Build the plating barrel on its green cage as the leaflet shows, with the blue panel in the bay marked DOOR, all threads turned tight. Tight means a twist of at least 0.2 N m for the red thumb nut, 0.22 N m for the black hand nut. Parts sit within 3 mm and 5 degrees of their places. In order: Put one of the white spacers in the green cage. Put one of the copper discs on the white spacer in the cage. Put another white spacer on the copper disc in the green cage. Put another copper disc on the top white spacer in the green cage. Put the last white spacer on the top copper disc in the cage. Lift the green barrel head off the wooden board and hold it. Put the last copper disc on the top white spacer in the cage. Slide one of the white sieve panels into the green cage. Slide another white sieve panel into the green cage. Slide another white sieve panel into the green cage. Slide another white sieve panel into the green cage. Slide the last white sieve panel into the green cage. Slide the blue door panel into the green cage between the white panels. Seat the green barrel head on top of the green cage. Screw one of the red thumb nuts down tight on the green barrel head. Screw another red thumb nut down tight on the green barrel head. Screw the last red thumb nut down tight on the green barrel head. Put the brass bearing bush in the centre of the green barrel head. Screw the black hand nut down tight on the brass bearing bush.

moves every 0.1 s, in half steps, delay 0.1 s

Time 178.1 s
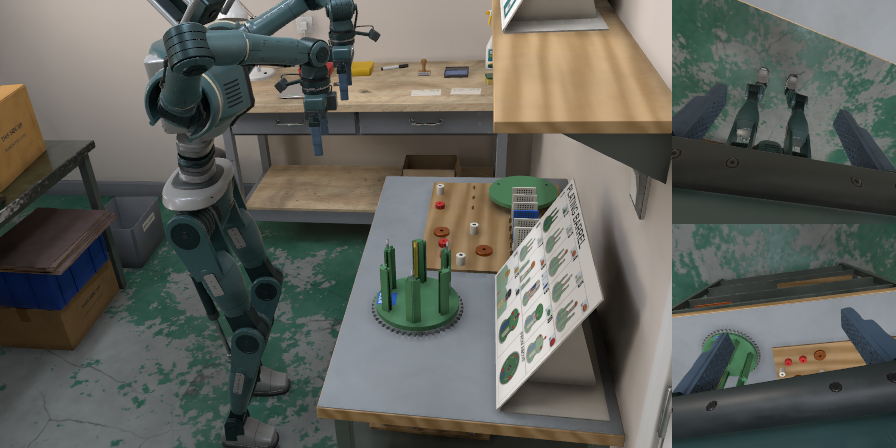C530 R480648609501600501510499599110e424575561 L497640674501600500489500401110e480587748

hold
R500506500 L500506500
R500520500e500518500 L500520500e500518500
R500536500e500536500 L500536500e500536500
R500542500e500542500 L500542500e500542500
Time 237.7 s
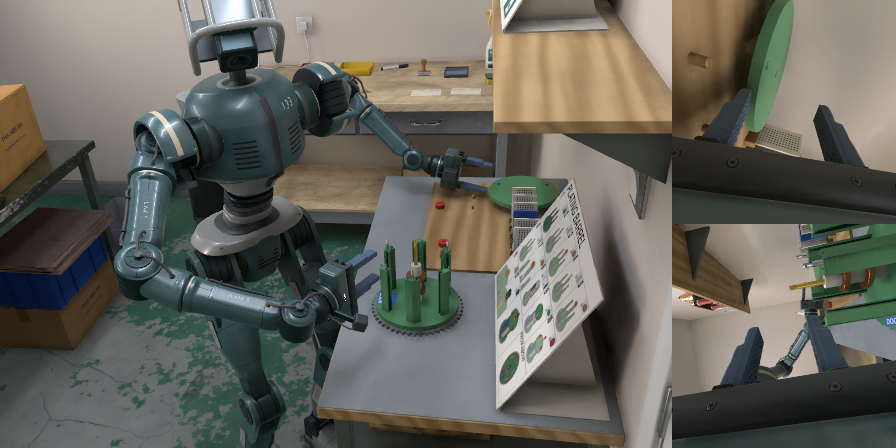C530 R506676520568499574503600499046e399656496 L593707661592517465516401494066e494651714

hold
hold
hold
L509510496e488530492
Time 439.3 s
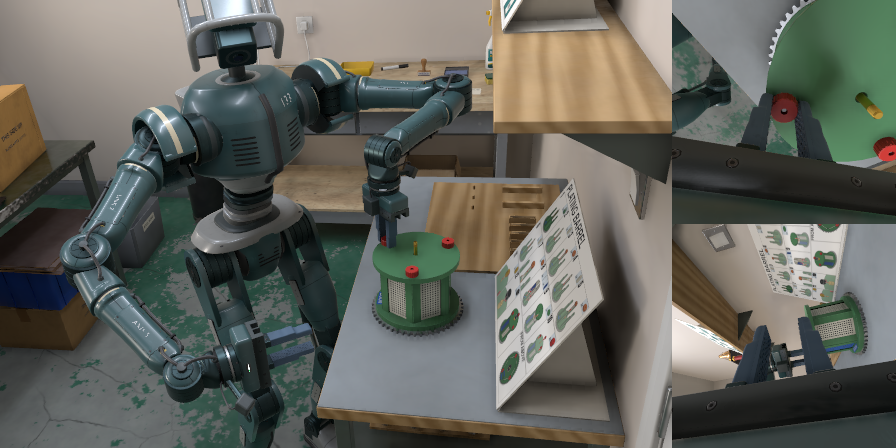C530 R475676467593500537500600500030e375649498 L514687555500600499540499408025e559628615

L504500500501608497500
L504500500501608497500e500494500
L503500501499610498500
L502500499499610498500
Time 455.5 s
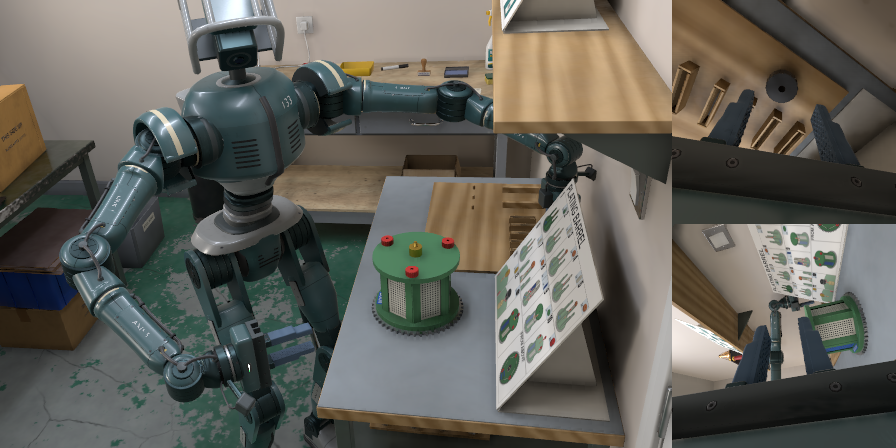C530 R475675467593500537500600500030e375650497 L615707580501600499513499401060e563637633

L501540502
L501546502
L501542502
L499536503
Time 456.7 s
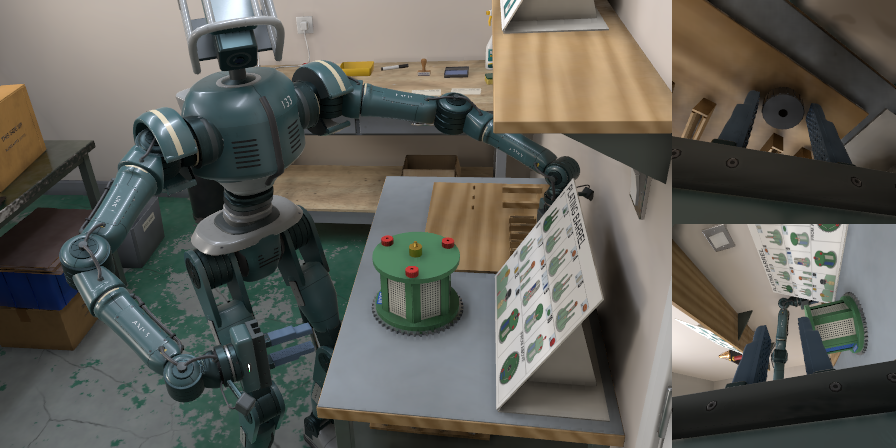C530 R475675467593500537500600500030e375650497 L616720581500600499513499401045e561644629

L500500500500500500460
hold
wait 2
L494470502
L488442503500496500500
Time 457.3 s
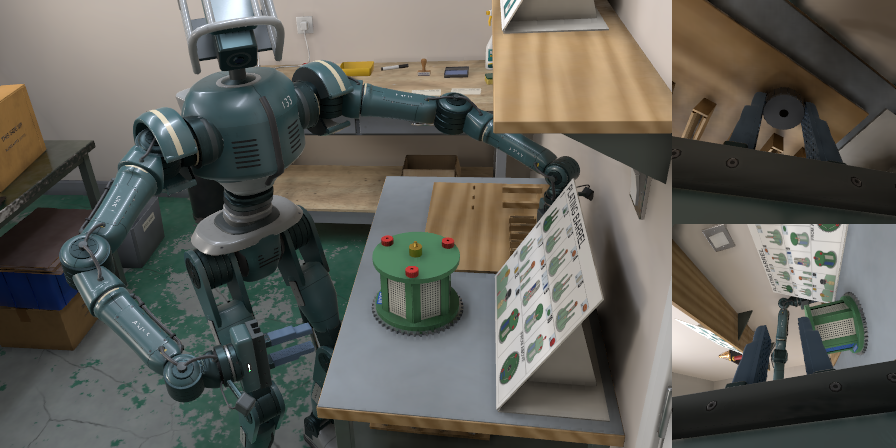C530 R475675467593500537500600500030e375650497 L616720581500600499513499401037e561644629

L478444505500484500500
L466466508501470502500
L457474512501464502500e504476546
L453472511500464500500e501474549
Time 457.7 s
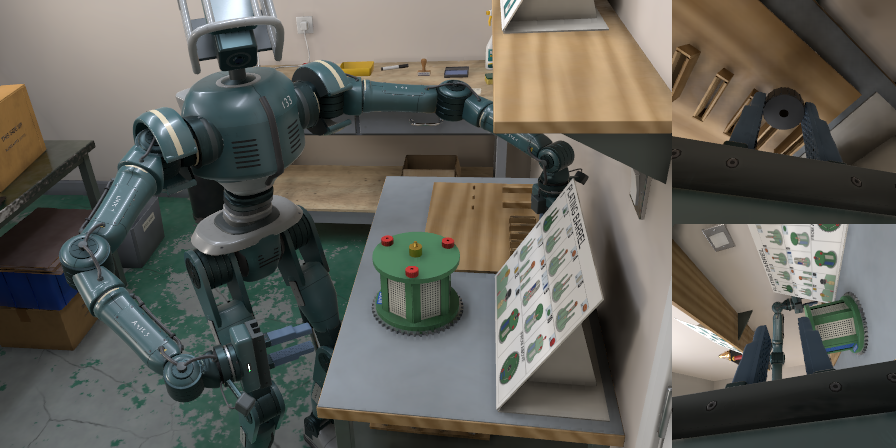C530 R475675467593500537500600500030e375650497 L611710582501600499525499403037e563638638

L447468509498464501500
L446468506499464503500
L447472499501464502500
L450472491501464502500
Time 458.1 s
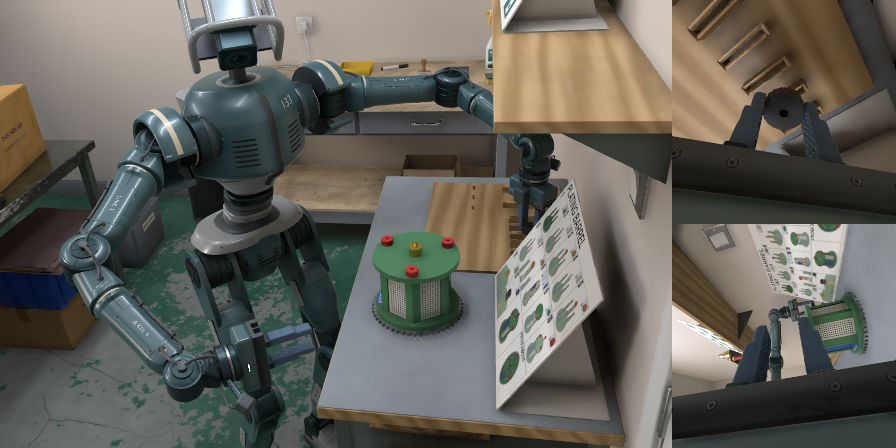C530 R475675467593500537500600500030e375650497 L599703584500600499550499414037e563633649

L457476486500462500500
L462482483500462500500
L463482479500462500500
L460480473501464502500
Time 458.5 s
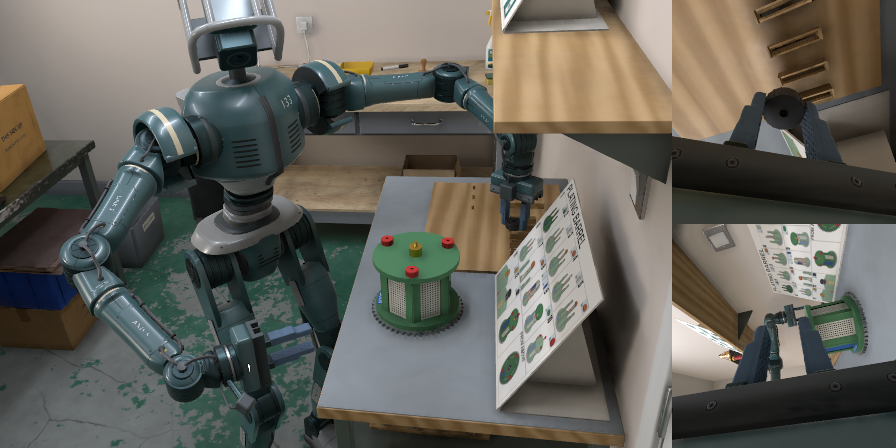C530 R475675467593500537500600500030e375650497 L590698581501600499573499431037e562632651

L456478473501464502500
L456478473500464500500
L458478472500464500500
L458480472500462500500
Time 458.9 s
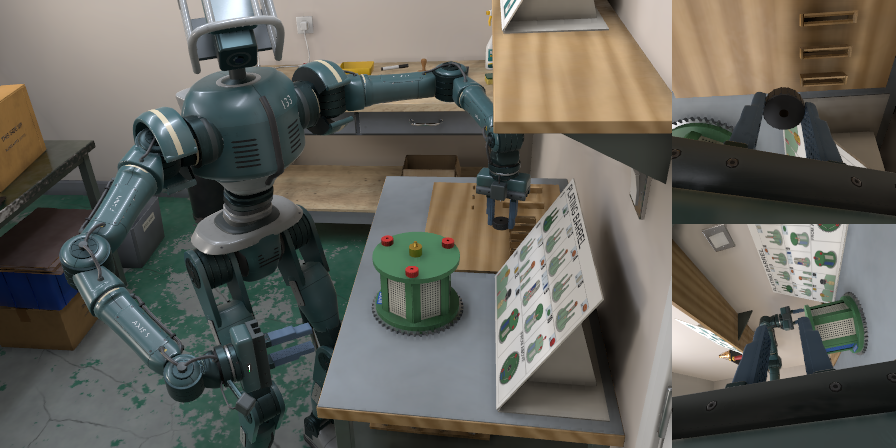C530 R475675467593500537500600500030e375650497 L580693575500600499589499454037e563630648

L455480471500462500500
L455478471500464500500e500486480
L458478472501464502500e501482476
L458478472501462502500e501488476
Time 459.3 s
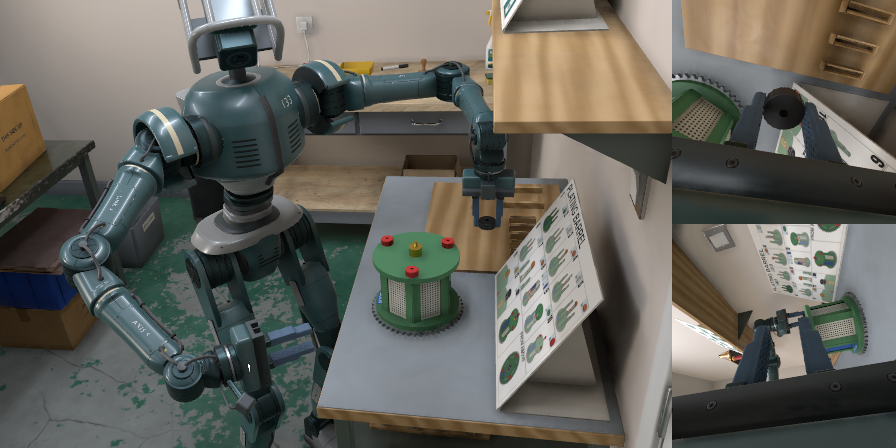C530 R475675467593500537500600500030e375650497 L571689569501600499598499481037e563629644

L456478473500462500500
L455478471500464500500
L455478471500464500500
L458480472500462500500
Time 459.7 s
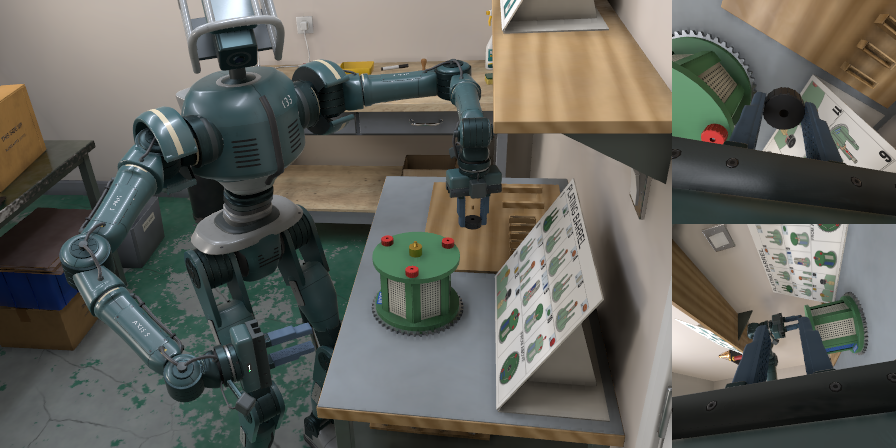C530 R475675467593500537500600500030e375650497 L561684563500600499600500509037e563626638

L458480472500462500500
L456478473500464500500
L456478473500464500500
L456478473500462500500
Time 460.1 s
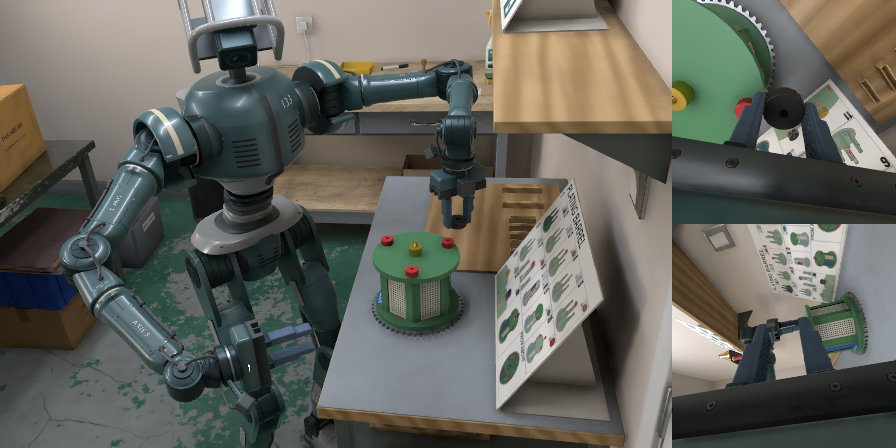C530 R475675467593500537500600500030e375650497 L551679557500600500593500537037e563624631

L458478472500462500500
L457478471500464500500
L455478471498464501500
L456478473500462500500e489482463
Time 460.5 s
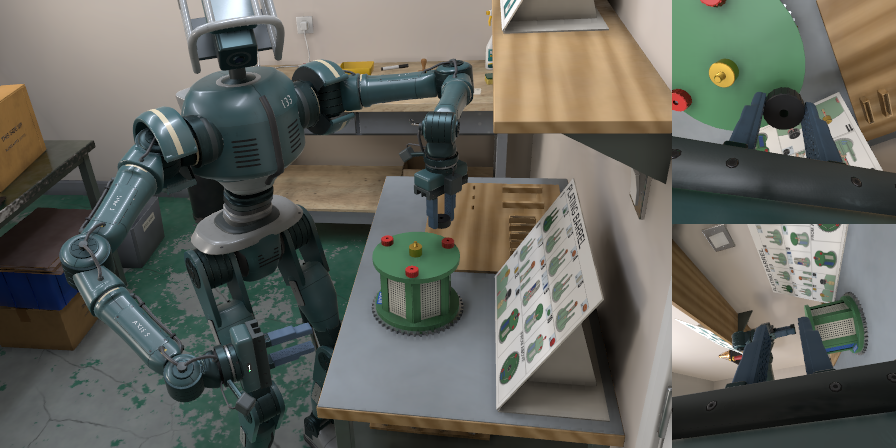C530 R475675467593500537500600500030e375650497 L542674551500600500579500561037e561622623

L458478472500462500500e486478462
L458480472500464500500
L462482477500468500500
L471484482500476500500
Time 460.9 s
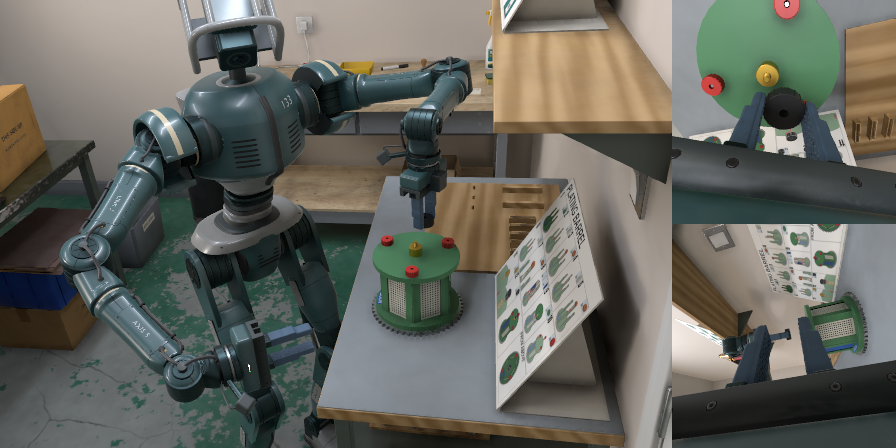C530 R475676467593500537500600500030e375650497 L532670545500600499559500581037e558618615

L485492489501486502500
hold
hold
hold
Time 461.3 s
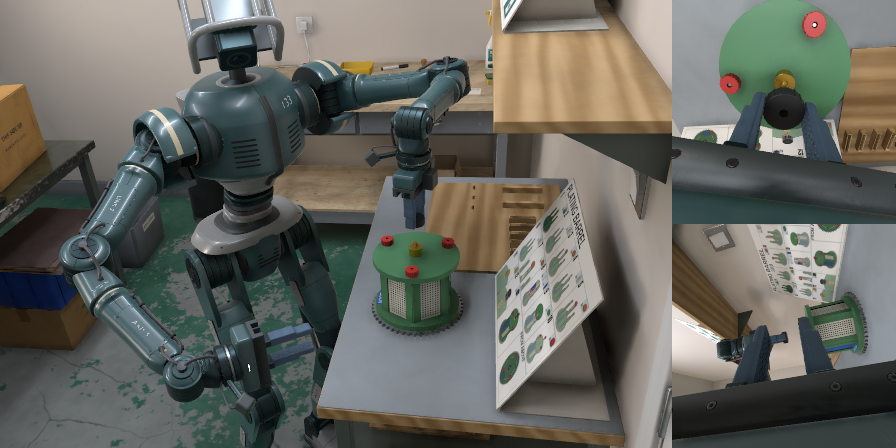C530 R475675467593500537500600500030e375650497 L528668542500600500548500588037e557617611

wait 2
L501500502
hold
L499500503
hold
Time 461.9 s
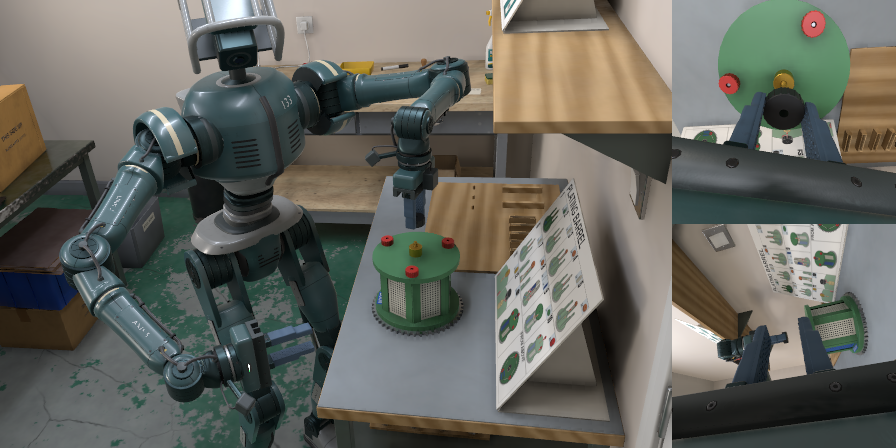C530 R475675467593500537500600500030e375650497 L528668542500600500548500588037e557617612

L500500500
hold
L500516500
L499542498499500498500
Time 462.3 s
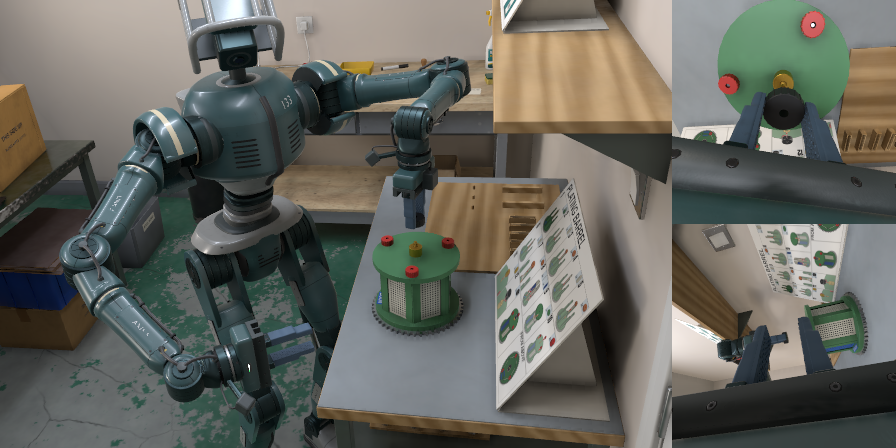C530 R475675467593500537500600500030e375650497 L528668542500600500548501588037e557617612

L499554498
L499544498
L500532500
L500524500
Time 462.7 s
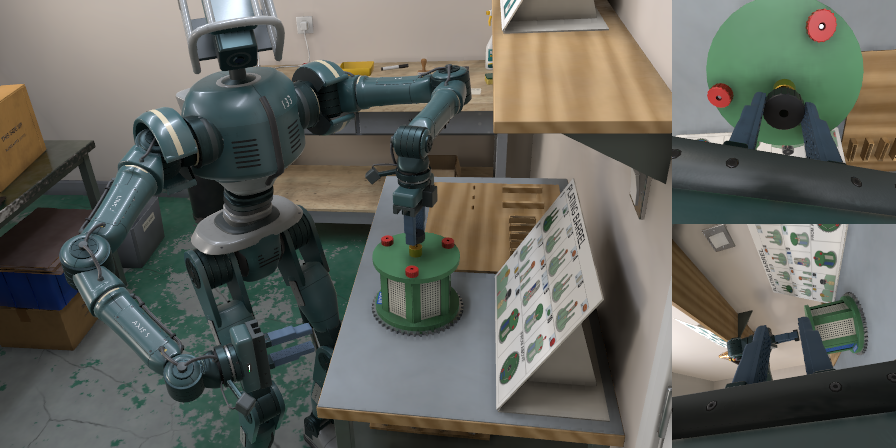C530 R475675467593500537500600500030e375650497 L528678542500600499548500588037e557621611

L500516500
hold
hold
L500504500500544500500
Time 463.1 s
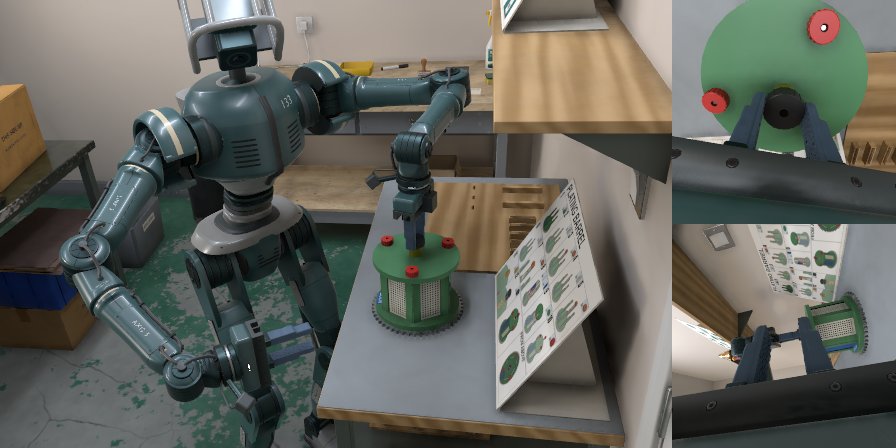C530 R475675467593500537500600500030e375650497 L528680542500600500548500588037e557623611

L500504500500590500500
L499504498500606500500
L499504498500608500500e501498502
L499504498500608500500
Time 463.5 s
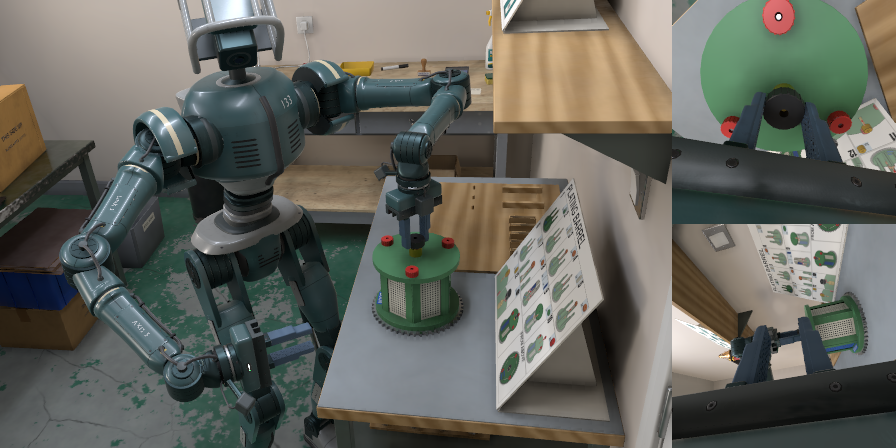C530 R475675467593500537500600500030e375650497 L528681542501600499590500543037e558624611

L499502498500606500500
L499502498500606500500
L499502498500606500500
L499502498500606500500
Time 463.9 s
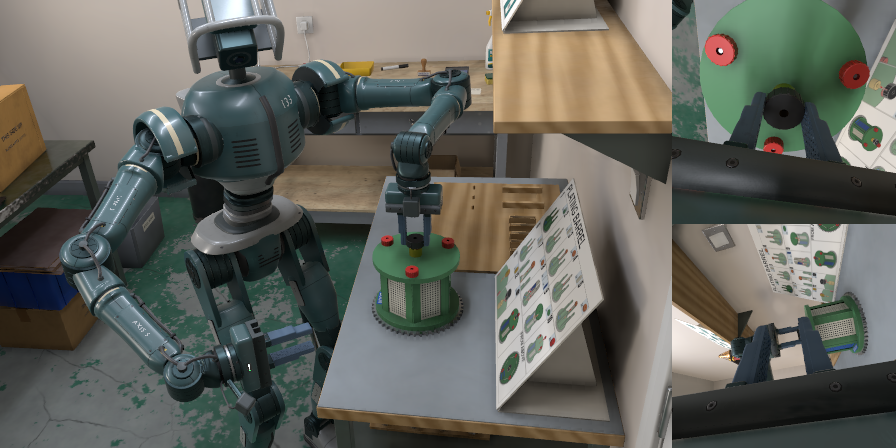C530 R475675467593500537500600500030e375650497 L528681542501600499594499465037e558624611

L499502498500608500500
L499502498500608500500
L499502498500608500500e499498498
L499502498500606500500
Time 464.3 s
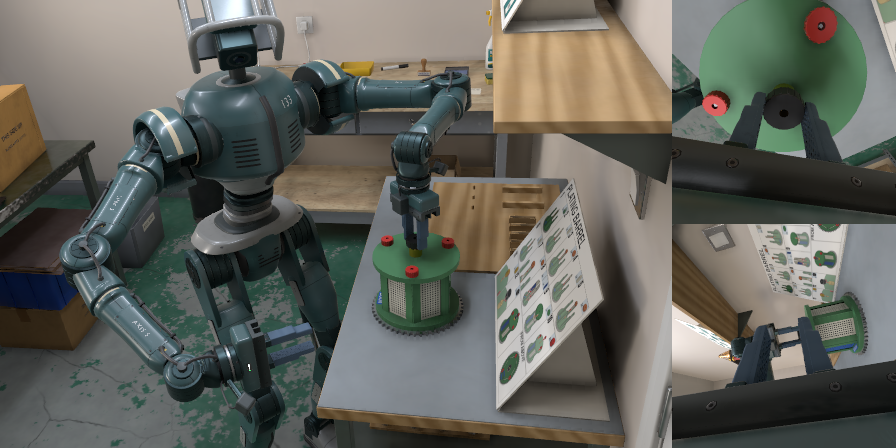C530 R475675467593500537500600500030e375650497 L528681542500600499539499408037e558625611

L499502498500604500500
L499502498500606500500
L499502498500608500500
L500502500501606497500
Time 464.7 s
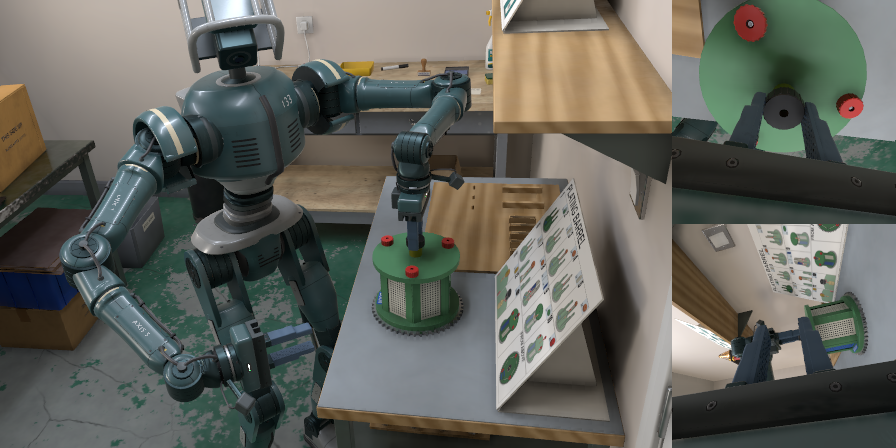C530 R475675467593500537500600500030e375649497 L528681542500600499461499408037e558625611

L500502500501604497500
L500502500502606499500
L500502500502608499500e500498500
L500500500502608499500
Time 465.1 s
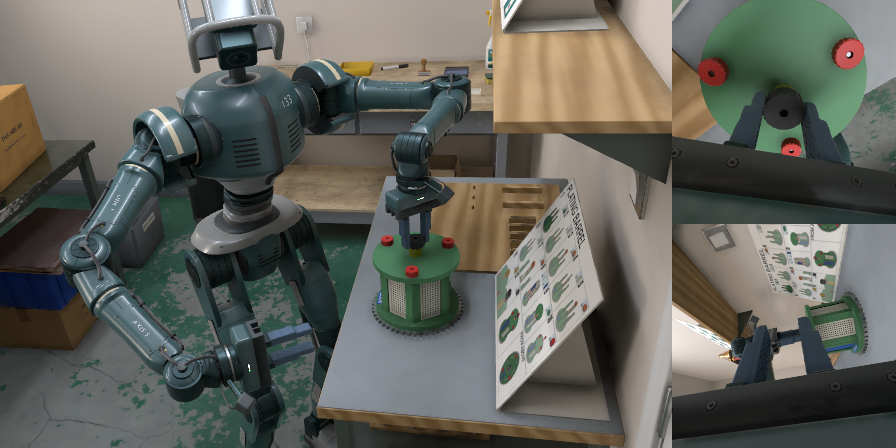C530 R475675467593500537500600500030e375649497 L528681542500600499407500464037e558626611

L500502500502598499510
L500500500502560499500
L500500500500520500500
L500500500500504500500
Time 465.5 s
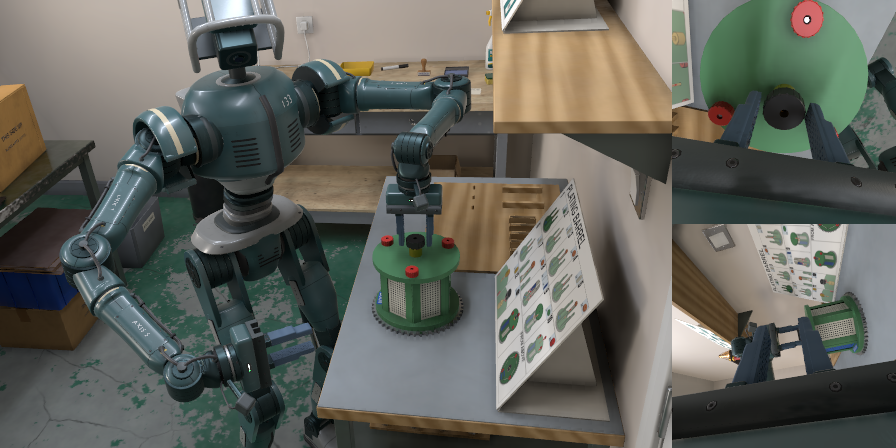C530 R475675467593500537500600500030e375649497 L528681542500600499402500521047e558626611

L500500500499492498500
L500500500500454500500
L500500500500414500500
L500500500500396500500e499494498
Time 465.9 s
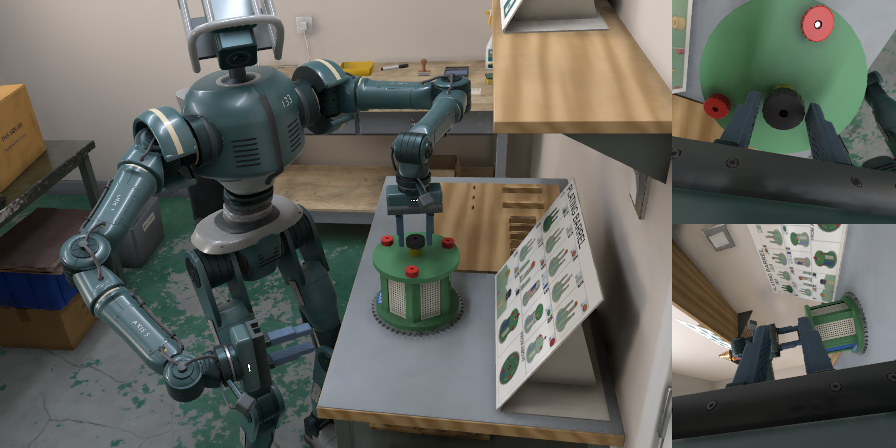C530 R475675467593500537500600500030e375649497 L528681542500600499400500497047e558627611

Re498502501 L500500500500392500500
L500500500500392500500e500496500
Re496504502 L500500500500392500500
L500500500498394501500e500496500
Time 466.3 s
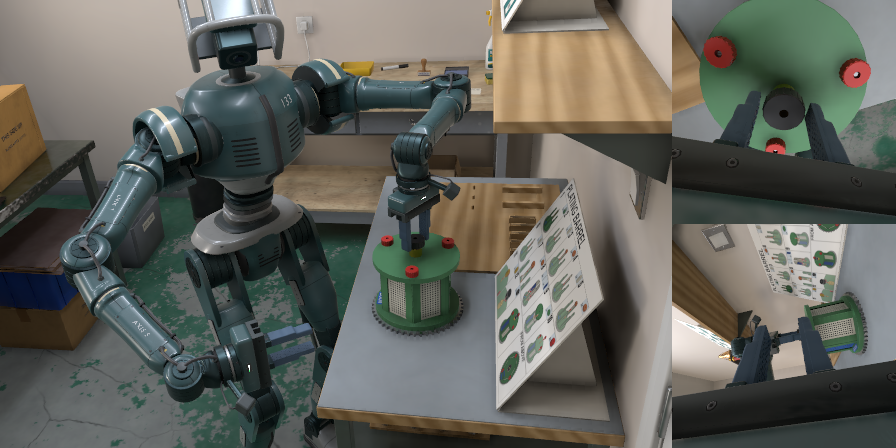C530 R475675467593500537500600500030e375650498 L528681542501600499442500419047e558626611

L500500500498392501500
L500498500500392500500
L500502500500392500500
L500500500498392501500e498490501
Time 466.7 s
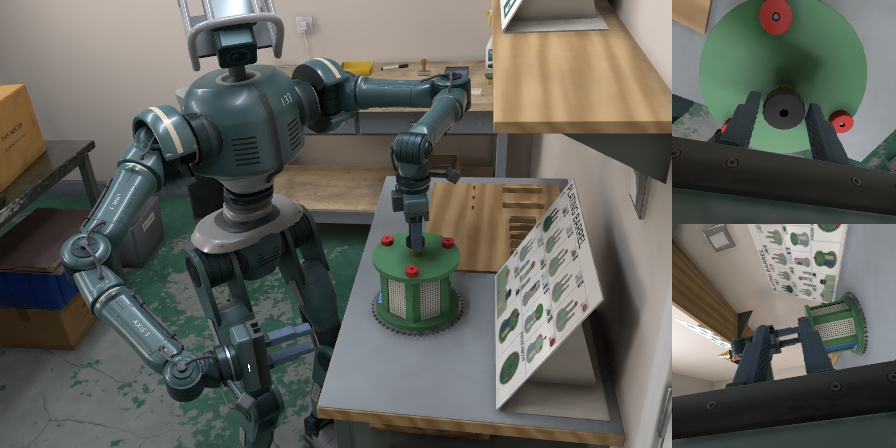C530 R475675467593500537500600500030e375649498 L528681542501600499509499400047e558625611

L500500500498392501500
L500498500500392500500
L500498500500392500500
L500502500500390500500
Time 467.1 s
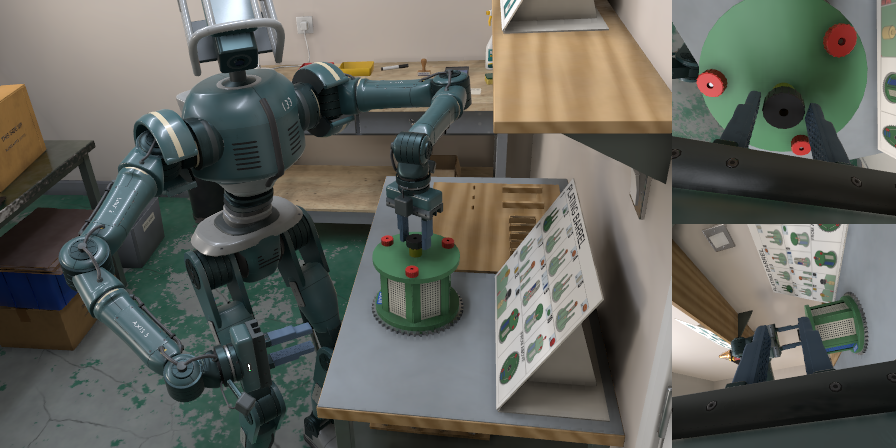C530 R475675467593500537500600500030e375651498 L528681542501600499579499439047e558624611

L500502500500392500500
L500500500500392500500
L500500500498392501500
L500500500498392501500
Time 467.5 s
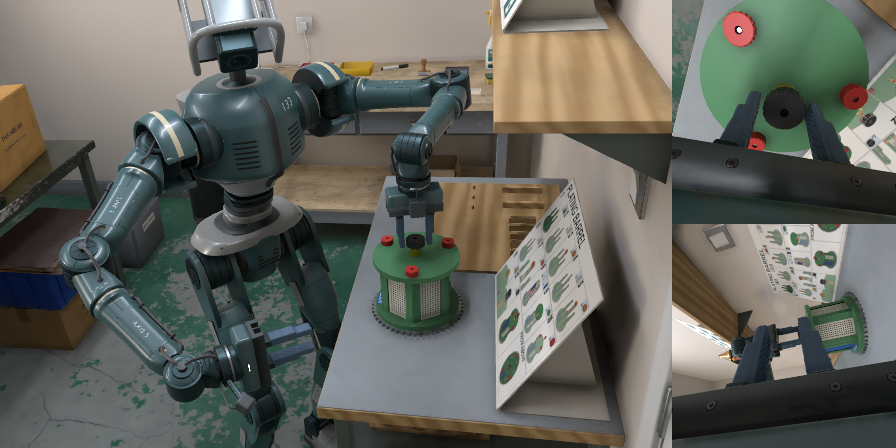C530 R475675467593500537500600500030e375651498 L528681542500600499599500517047e557624611

L500500500500392500500e500490500
L500500500500392500500
L500500500500392500500
L500502500500392500500
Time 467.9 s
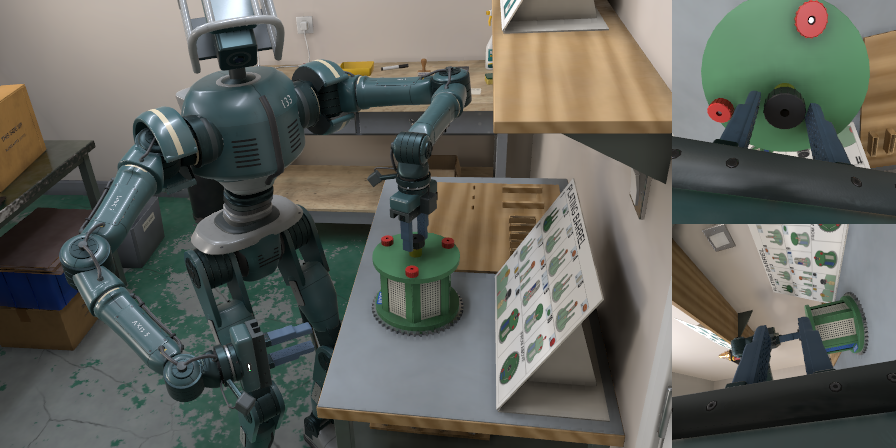C530 R475675467593500537500600500030e375650498 L528681542500600499546501589047e558623611

L500500500500390500500
L500498500500392500500
L500498500500394500500
L500500500500394500500e500492500
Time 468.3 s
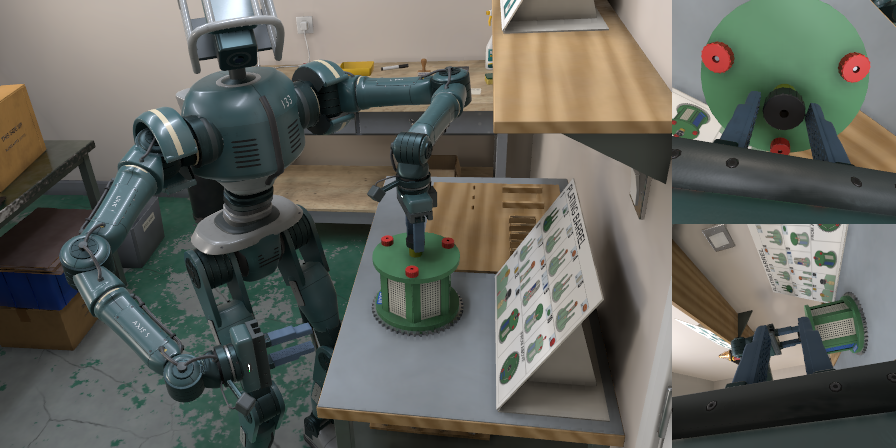C530 R475675467593500537500600500030e375650498 L528681542501600499475501597047e557622611

L500500500500400500500
L500500500500436500500
hold
hold
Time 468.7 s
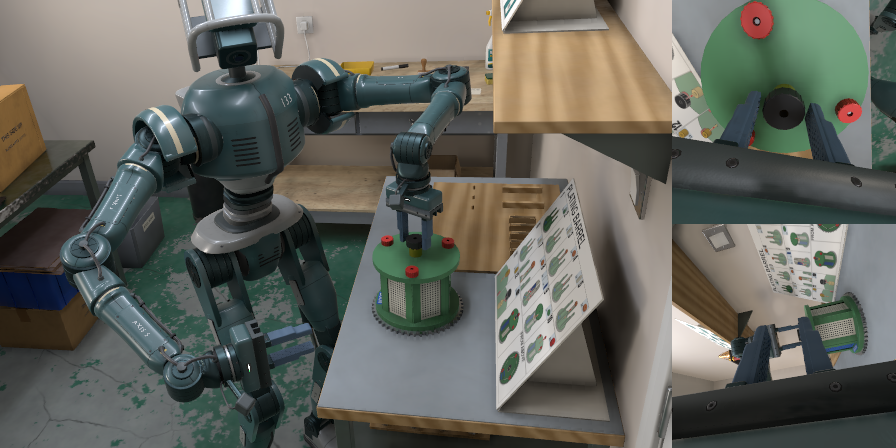C530 R475675467593500537500600500030e375649498 L528681542501600499426501567047e557621611

L500500500500500500460
L500500500500500500460
L500500500500500500460
L500500500500502500490
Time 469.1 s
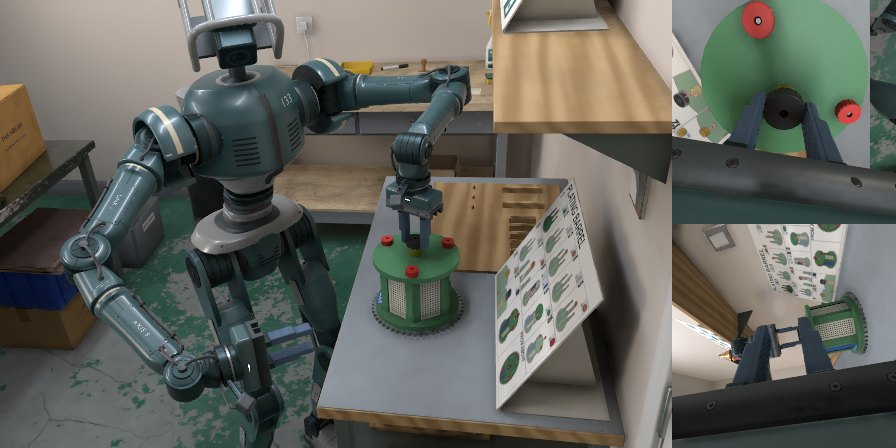C530 R475675467593500537500600500030e375649498 L528681542501600499426501567037e557621611

L500500500500508500490
L500500500500546500490
L500500500500586500500
L500500500500604500500
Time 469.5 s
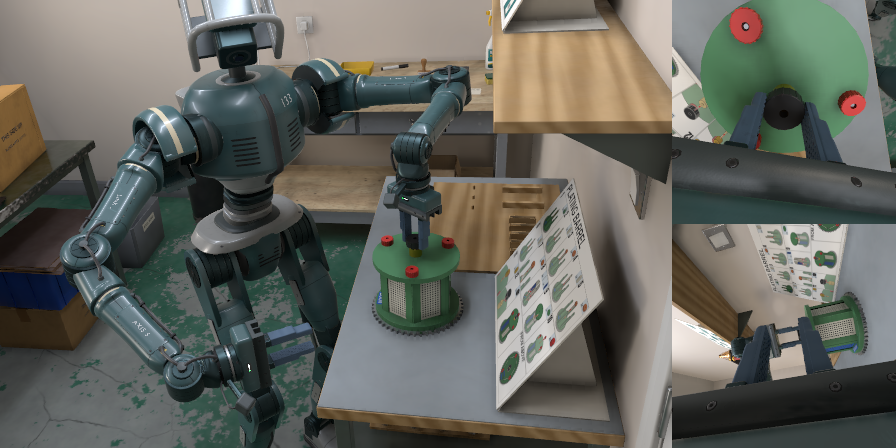C530 R475675467593500537500600500030e375649498 L528681542501600499444501583037e557622611

L500500500500608500500e500502500
L500500500500608500500
L500500500500608500500
L500500500500608500500
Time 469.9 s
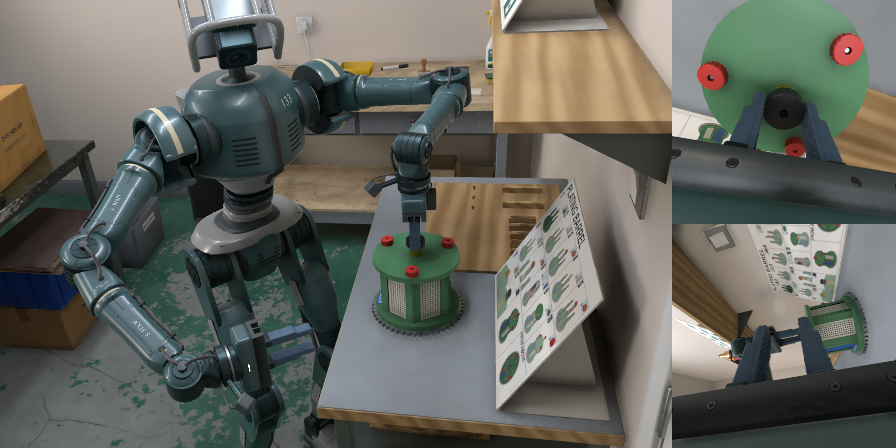C530 R475675467593500537500600500030e375650498 L528681542500600499522501597037e558622611

L502500499500608500500
L502500499500610500500e499500498
L499500498500606500500
L499500498500608500500
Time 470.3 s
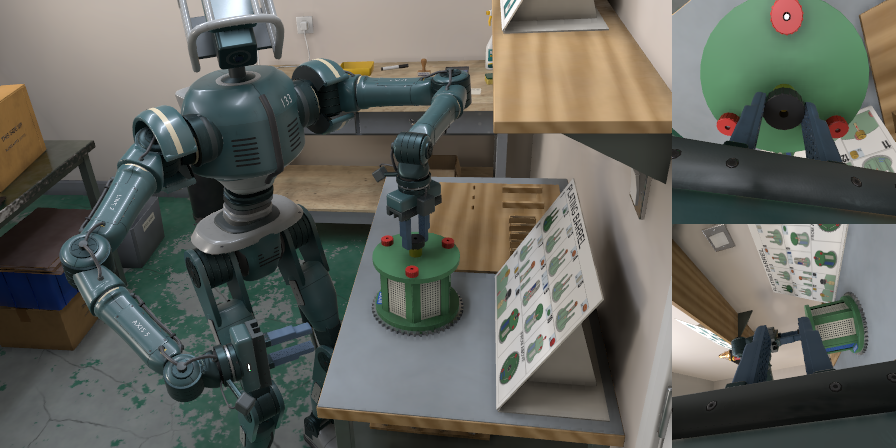C530 R475675467593500537500600500030e375649498 L528681542500600499587500550037e558623612

L499500498500600500500
L499500498499564498500
hold
hold
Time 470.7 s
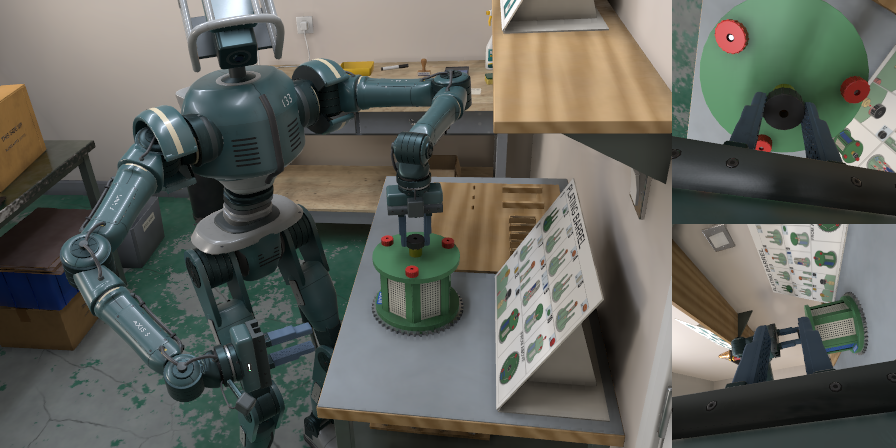C530 R475675467593500537500600500030e375650498 L528681542500600499600500494037e558624612

hold
L499500498500546500500
L499500498499592498500
L499500498499606498500
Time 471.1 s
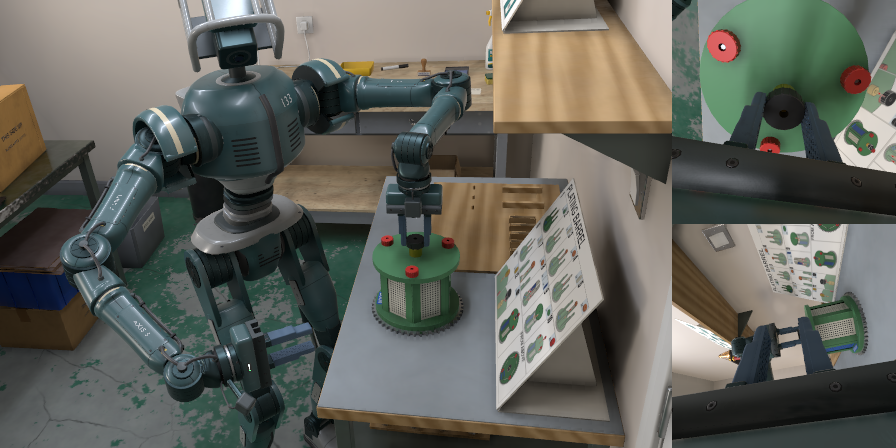C530 R475675467593500537500600500030e375650498 L528681542500600499592500461037e558625612

L499500498499608498500e499498498
L499500498499608498500
L499500498499608498500
L499500498499608498500
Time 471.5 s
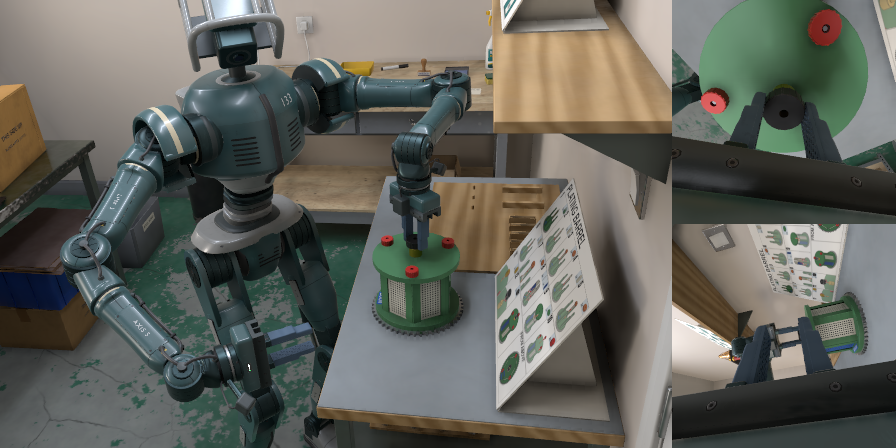C530 R475675467593500537500600500030e375649498 L528681542500600499544499410037e558625611

L499500498499610498500
L499500498499608498500
L499500498500608500500
L499500498500608500500e500498500
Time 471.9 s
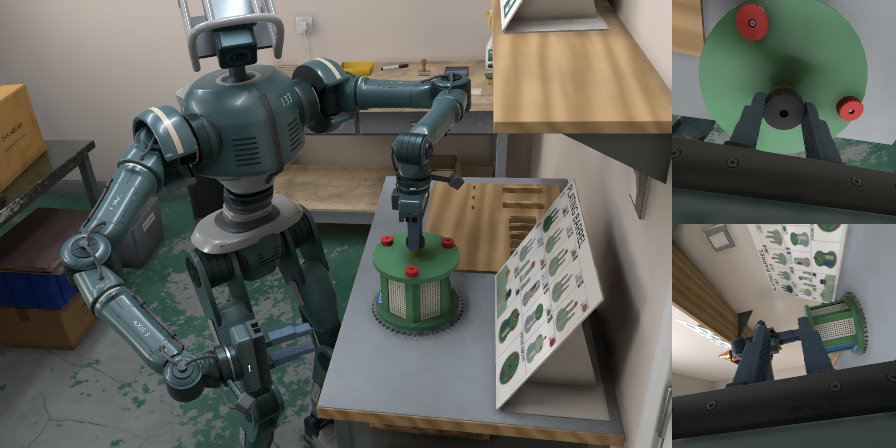C530 R475675467593500537500600500030e375649498 L528681542500600499463499407037e558626611

L500500500500608500500
L500500500500608500500
L500500500500608500500
L500500500500608500500
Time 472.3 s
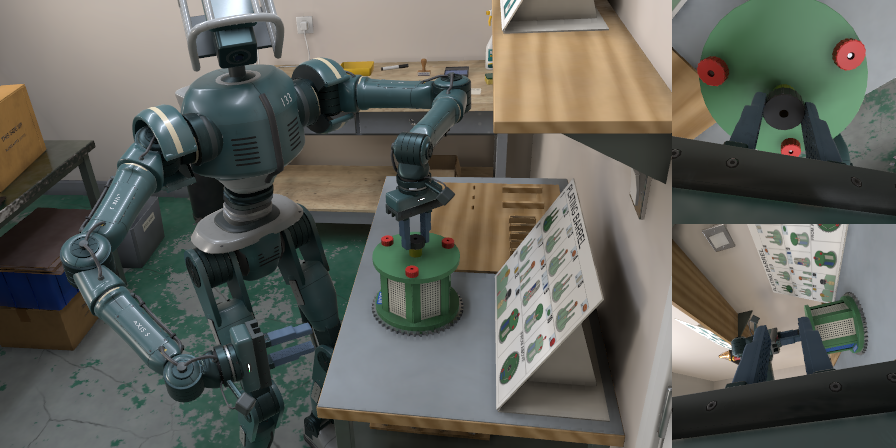C530 R475675467593500537500600500030e375649498 L528681542500600499407500463037e558626611

L500500500500600500510
L500500500499564498500
hold
L500500500500502500500
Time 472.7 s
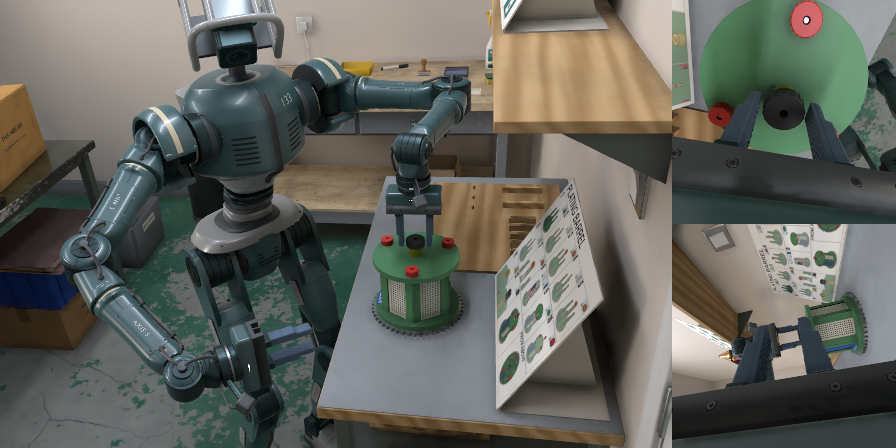C530 R475675467593500537500600500030e375649498 L528681542501600499402501521047e558627611

L500500500500492500500
L500500500500454500500e498492501
L500500500500414500500
L500498500501396502500
